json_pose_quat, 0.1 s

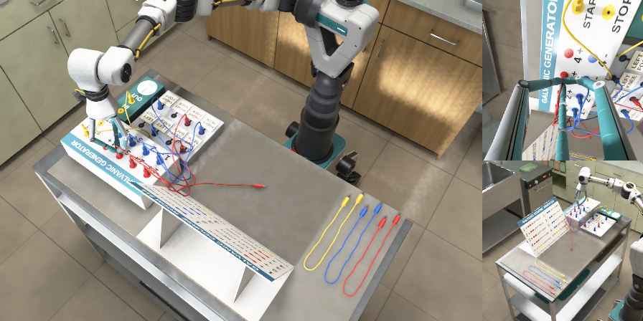R 793 -238 142, 9 10 -99, -97 24 -6, 3, tips 0 -7 200, 6 4 199, -7 4 199. Base. Camera 1078 501 1157, -41 -36 -84, -67 74 1
{"arm": {"position": [0.793, -0.238, 0.142], "rotation": [0.068, -0.615, 0.785, 0.013], "gripper": 0.003, "thumb": [0.000, -0.007, 0.200], "index": [0.006, 0.004, 0.199], "middle": [-0.007, 0.004, 0.199]}, "base": [0.000, 0.000, 0.000]}

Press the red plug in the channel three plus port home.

{"arm": {"position": [0.794, -0.238, 0.137], "gripper": 0.000, "thumb": [0.000, -0.001, 0.197], "index": [-0.002, 0.000, 0.197], "middle": [-0.002, 0.001, 0.197]}}
